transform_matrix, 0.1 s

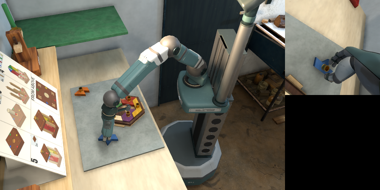R 554 362 87, 18 -44 -88, 17 90 -41, 31, tips 15 23 124, 23 69 125, 6 70 125. Base. Camera 377 1042 1058, 0 -69 -72, -100 1 -1
matrix: -0.969 0.170 0.180 0.554 0.077 0.896 -0.438 0.362 -0.235 -0.410 -0.881 0.087; gripper: 0.031; thumb: 0.015 0.023 0.124; index: 0.023 0.069 0.125; middle: 0.006 0.070 0.125
base: 0.000 0.000 0.000

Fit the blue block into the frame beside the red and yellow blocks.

matrix: -0.855 0.515 0.065 0.555 0.477 0.828 -0.295 0.359 -0.206 -0.221 -0.953 0.085; gripper: 0.030; thumb: 0.015 0.024 0.124; middle: 0.006 0.069 0.125
